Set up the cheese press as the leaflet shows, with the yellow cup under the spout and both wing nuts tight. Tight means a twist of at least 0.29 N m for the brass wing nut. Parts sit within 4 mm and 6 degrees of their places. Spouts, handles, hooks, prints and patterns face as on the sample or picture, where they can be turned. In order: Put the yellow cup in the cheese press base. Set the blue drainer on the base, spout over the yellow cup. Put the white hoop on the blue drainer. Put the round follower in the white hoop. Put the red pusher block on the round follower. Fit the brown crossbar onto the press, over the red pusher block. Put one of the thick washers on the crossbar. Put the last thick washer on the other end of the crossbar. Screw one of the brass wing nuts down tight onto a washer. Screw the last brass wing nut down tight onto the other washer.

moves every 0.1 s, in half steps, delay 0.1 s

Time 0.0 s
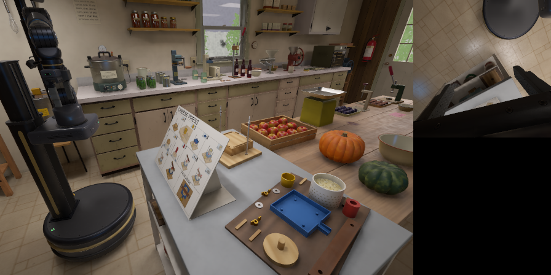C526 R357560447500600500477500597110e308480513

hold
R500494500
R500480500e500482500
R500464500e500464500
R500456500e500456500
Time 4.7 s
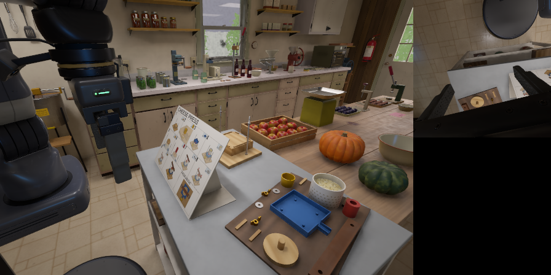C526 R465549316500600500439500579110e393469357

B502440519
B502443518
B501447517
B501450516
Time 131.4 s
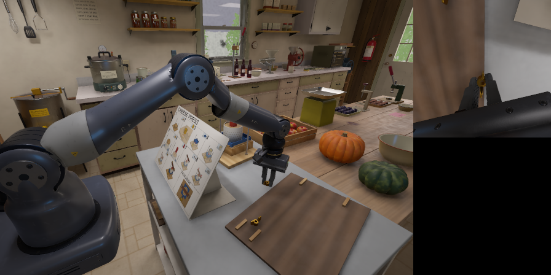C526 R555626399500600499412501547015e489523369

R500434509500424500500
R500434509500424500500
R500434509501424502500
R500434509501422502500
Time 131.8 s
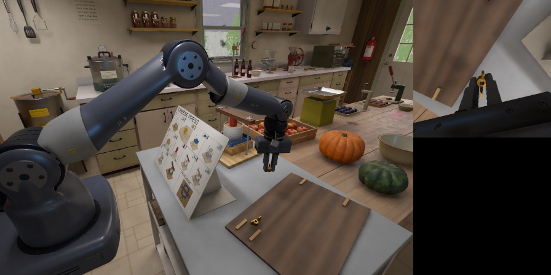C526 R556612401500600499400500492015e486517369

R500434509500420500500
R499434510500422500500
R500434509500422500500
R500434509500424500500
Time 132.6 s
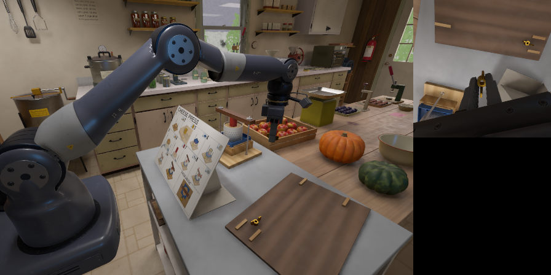C526 R556583406500600499469499405015e482509369

R499448507500438500500
R500462504501454502500
R498480501501476502500
R499494498
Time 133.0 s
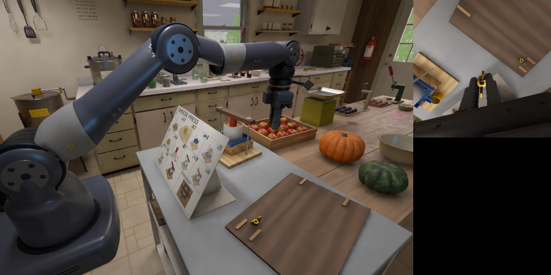C526 R557573408500600499510499401015e481509370

hold
R499500498502500499500
hold
hold
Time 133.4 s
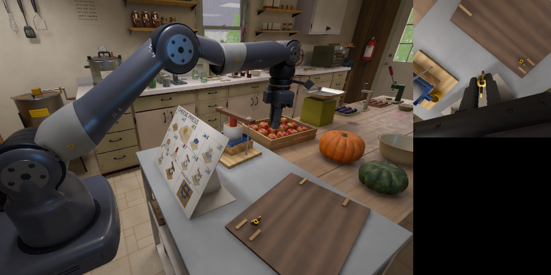C526 R557573408500600500511500401015e481509370

hold
B499503499
B498508497
B497514495
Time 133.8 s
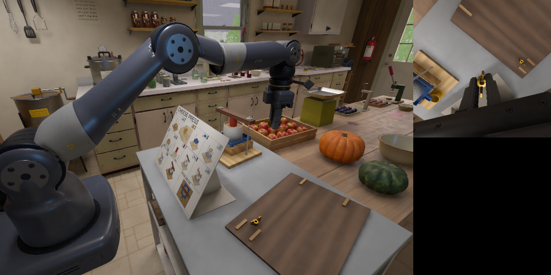C526 R557573408500600500511500401015e481509370

B496520493
B494525491
B493530489
B492535487
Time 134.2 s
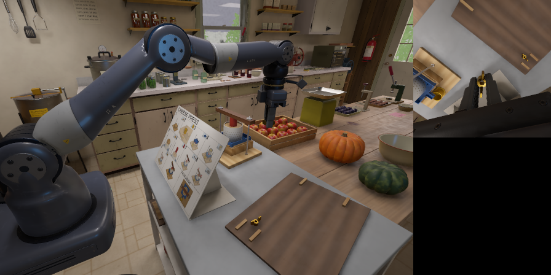C526 R552573411500600500509500400015e476509374

R497498499 B491540485
B490545483
B490549481
B489553480
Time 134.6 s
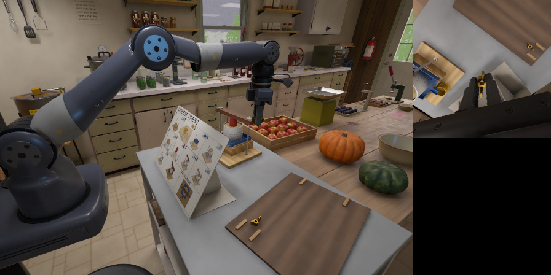C526 R544573418500600500504500400015e467509384

B488557479
B487561477
B486563476
B486567475
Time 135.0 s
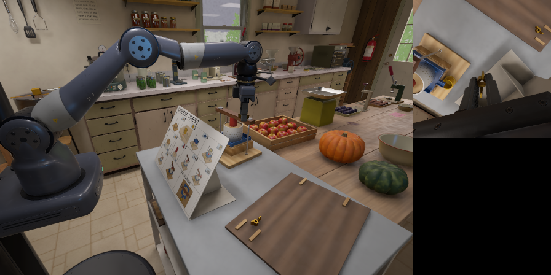C526 R533573428500600500497500400015e454509399

B485569474
B485569474
B485570474
B485572473
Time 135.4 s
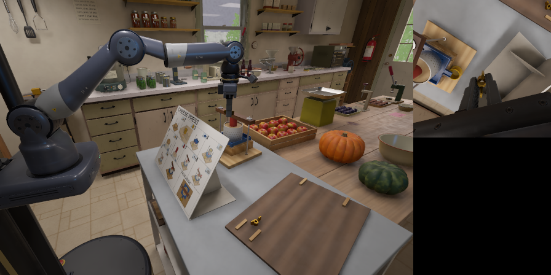C526 R520573440500600500489500401015e440509417

B485573473
B485574473
B485573473
B485571473
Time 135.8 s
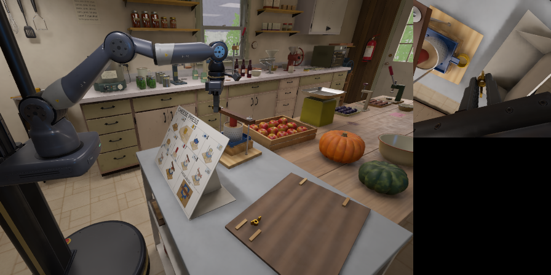C526 R509573455500600500481500402015e427509439

B485568474
B486567475
B486565476
B487563476
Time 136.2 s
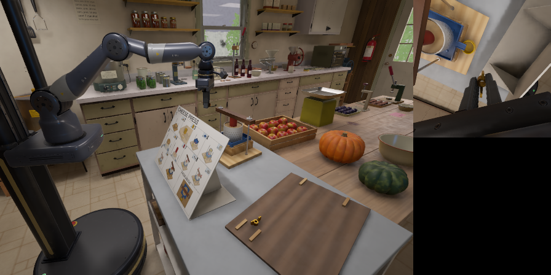C526 R499573470500600500474500404015e416509460

B487560477
B488557479
B488553481
B490547482
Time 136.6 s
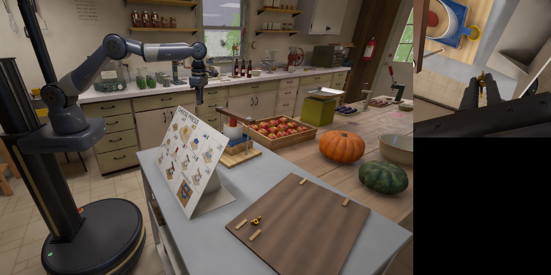C526 R491573483500600500467500406015e407509479

B490543483
B491538486
B492534488
B494529489
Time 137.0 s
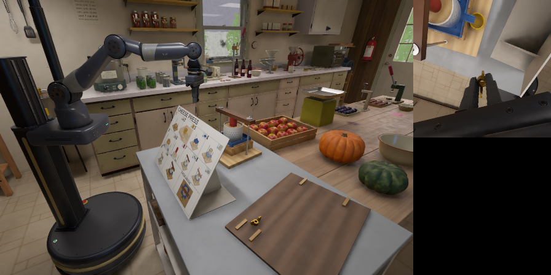C526 R486573493500600500463500407015e402509493

B495523491
B496517493
B497512496
B499506498
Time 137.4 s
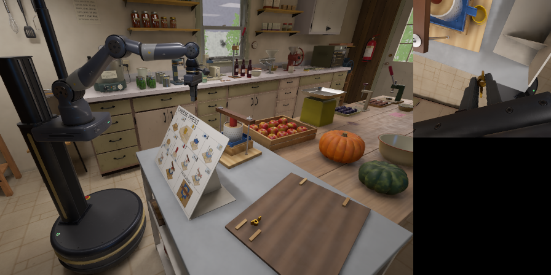C526 R484573498500600500460500408015e399509502

B502504498
B508510495
B516521491
B523531486
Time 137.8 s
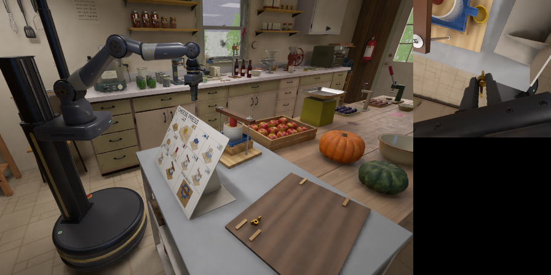C526 R486573498500600500459500409015e400509504

R500500504498500501500 B530539482
B535545479
B538548478
B539548477
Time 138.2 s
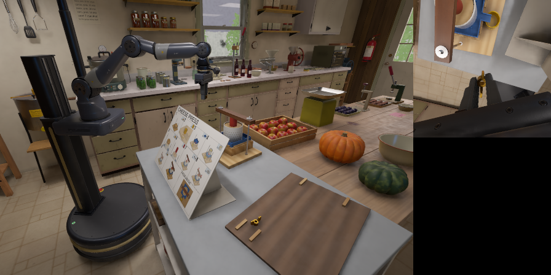C526 R499573506500600499454499411015e413509515

B537546478
B533542480
B528536483
B520526487
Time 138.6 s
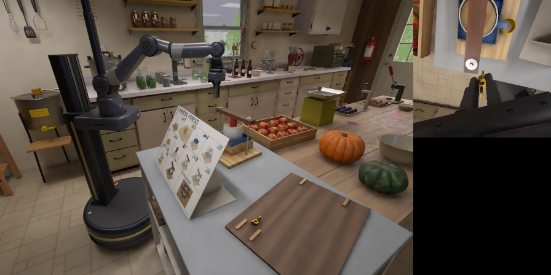C526 R515573513499600499449499414015e430509527

B512516492
R495496496
hold
hold
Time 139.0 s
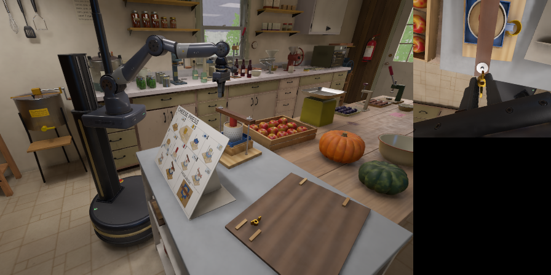C526 R520573515499600499447499415015e436508532

hold
hold
hold
hold
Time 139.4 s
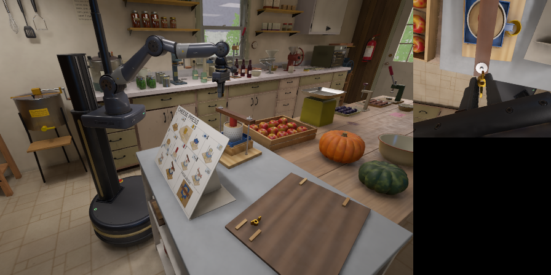C526 R519573515499600499447499415015e436509532

hold
R497504499
R498508501
R498510501
R498510501
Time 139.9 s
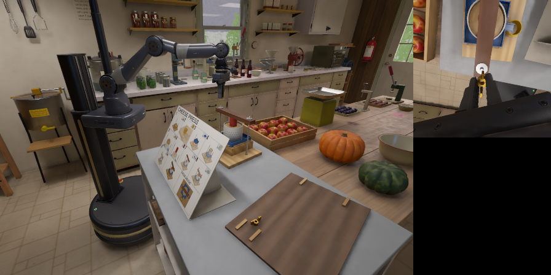C526 R520575515500600499447499415015e437509532

R497510499
R497510499499500498500
R497510499
R497508499
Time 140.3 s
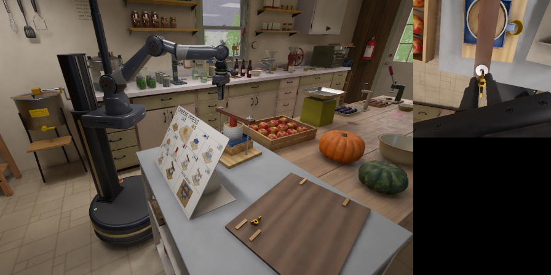C526 R519577515500600499447499415015e437509532

R497510499
R497510499
R498510501
R498508501
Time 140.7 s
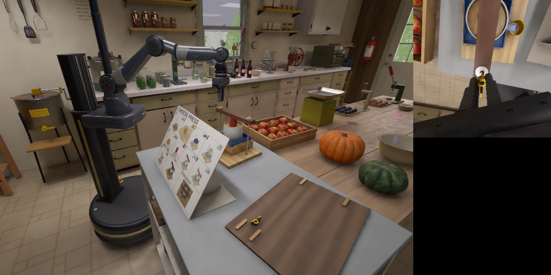C526 R519580515500600499447499415015e437509532

R497510499
R497510499
R499510498
R498508501
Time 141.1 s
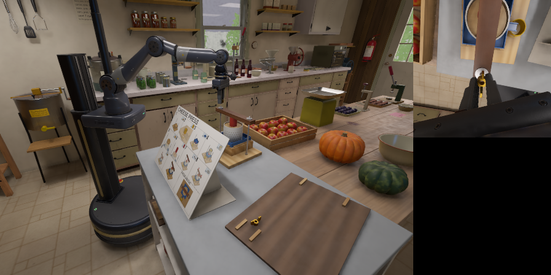C526 R519582515500600499447499415015e437509532

R497508499
R497508499
R499510498
R498510501
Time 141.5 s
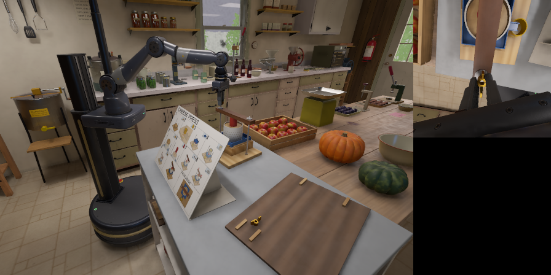C526 R519585515500600499447499415015e437510532

R498510501
R498508501
R497506499
hold
